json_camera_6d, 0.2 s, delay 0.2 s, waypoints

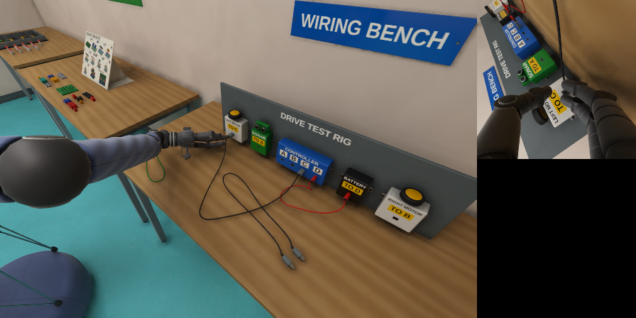R -76 -84 947, 97 -3 26, -25 20 95, 15, tips 0 -20 176, 15 18 178, -15 18 178. Base. Camera 648, -1 -74 -67
{"arm": {"position": [-0.076, -0.084, 0.947], "rotation": [0.080, 0.979, -0.189, -0.250, 0.203, 0.947], "gripper": 0.015, "thumb": [0.000, -0.020, 0.176], "index": [0.015, 0.018, 0.178], "middle": [-0.015, 0.018, 0.178]}, "base": [0.000, 0.000, 0.000]}

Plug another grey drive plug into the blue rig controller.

{"arm": {"position": [-0.046, -0.052, 0.896], "rotation": [-0.174, 0.983, -0.062, -0.181, 0.030, 0.983], "gripper": 0.016, "thumb": [0.000, -0.019, 0.176], "index": [0.015, 0.018, 0.178], "middle": [-0.015, 0.019, 0.178]}, "base": [0.000, 0.000, 0.000]}
